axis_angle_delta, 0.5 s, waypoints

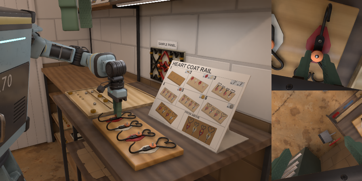R 380 -336 458, 0 0 -100, 0 100 0, 110. L 398 286 52, 0 1 -100, -44 90 1, 24. Base. Camera 454 -714 457, 3 96 -29, 100 -4 -2

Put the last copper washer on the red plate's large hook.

right position: 0.0 0.0 0.0
left position: 0.0 0.0 -0.9; gripper: 1.4
base: 0.0 0.0 0.0
